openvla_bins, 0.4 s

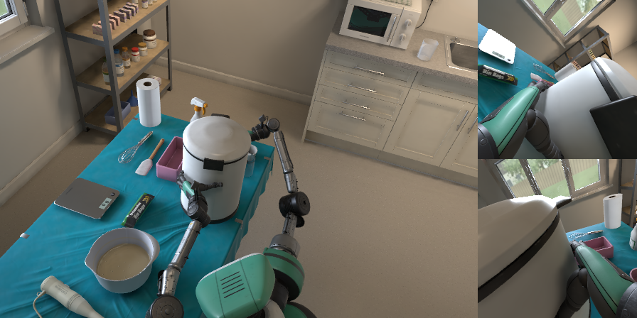R -49 -21 1594, -51 84 -18, -83 -43 35, 96, tips -2 -34 106, 14 134 103, -1 131 108, -15 125 110, -28 117 92. L -132 61 1484, 47 -48 74, 88 19 -43, 96, tips 4 35 107, 17 -132 106, 1 -134 106, -13 -132 104, -28 -116 93. Camera 1336, 9 -73 -68

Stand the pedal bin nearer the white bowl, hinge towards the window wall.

128 124 124 130 129 130 255 128 128 128 128 128 128 128 128 128 128 128 128 128 128 128 128 124 124 129 128 129 255 128 128 128 128 128 128 128 128 128 128 128 128 128 128 128
